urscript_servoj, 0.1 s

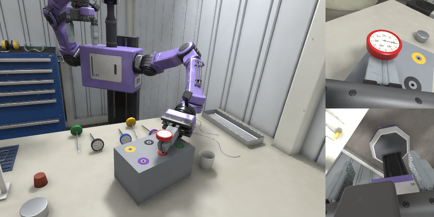R joints 145 -4 71 56 98 133 -171, 420 64 1178, 0 0 -100, 0 -100 0, 94. L joints 133 54 15 71 50 -25 82, 715 490 955, 91 -25 -34, -26 -97 0, 3. Torso joints 627. Camera 1179 581 1258, -90 -20 -38, -24 97 7
servoj([2.5384, -0.0693, 1.2460, 0.9773, 1.7160, 2.3235, -2.9765]) # right
rq_move(0) # right
servoj([2.3275, 0.9443, 0.2599, 1.2388, 0.8718, -0.4336, 1.4335]) # left
rq_move(247) # left
set_torso([0.627])

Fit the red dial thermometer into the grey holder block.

servoj([2.5380, -0.0707, 1.2454, 0.9755, 1.7157, 2.3245, -2.9777]) # right
servoj([2.3125, 0.9497, 0.2718, 1.2354, 0.8753, -0.4324, 1.4217]) # left
rq_move(255) # left
